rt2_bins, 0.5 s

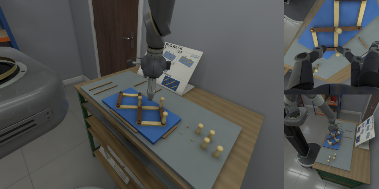R 518 -48 162, 8 3 -100, 85 53 8, 31, tips 0 -28 176, 30 122 159, 0 26 178, -30 125 157. Base. Camera 67 -306 493, 69 46 -56, 59 -80 6

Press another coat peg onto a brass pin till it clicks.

0 124 33 129 129 130 128 203 128 128 128 128 128 128 128 128 128 128 128 128 128 128 128
